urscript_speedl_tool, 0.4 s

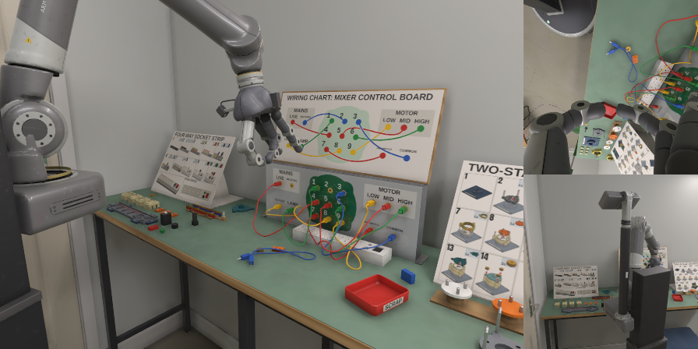R 7 148 786, 17 98 -6, 51 -3 86, 15, tips 0 -20 157, 30 125 156, 0 18 160, -30 125 157. Base. Camera 416, 0 22 98, 100 1 0

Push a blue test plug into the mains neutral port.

speedl(in_tool([0.053, 0.010, 0.089, 0.13, -0.01, 0.67]), a=5)
rq_move(229)
set_thumb([0.000, 0.000, 0.000])
set_index([0.000, 0.000, 0.000])
set_middle([0.000, 0.000, 0.000])
set_ring([0.000, 0.000, 0.000])
set_base([0.000, 0.000, 0.000])
